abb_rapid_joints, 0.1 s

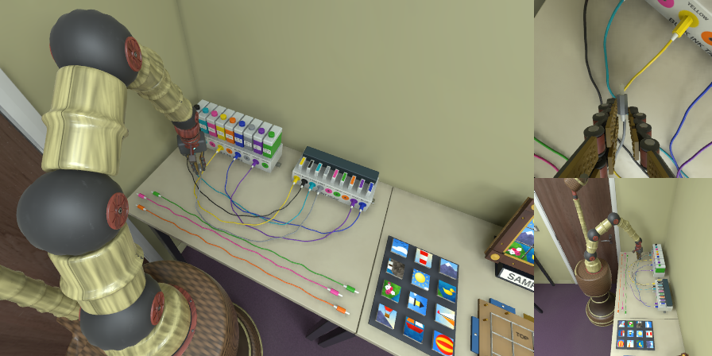R joints -26 20 32 96 3 27 -17, 535 256 902, 7 6 -100, 64 -77 0, 13. Torso joints 264. Base. Camera 60 -253 1708, 54 25 -80, 44 -90 2
MoveAbsJ [-26.0,20.2,32.1,95.5,3.5,26.9,-17.1], vmax, fine, tool0;
g_MoveTo 13.1;
Set_torso [263.7];
Set_base [0.0,0.0,0.0];

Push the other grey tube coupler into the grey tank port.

MoveAbsJ [-22.7,20.9,31.6,94.6,1.7,27.4,-9.6], vmax, fine, tool0;
g_MoveTo 0.2;
Set_base [0.1,0.0,0.0];
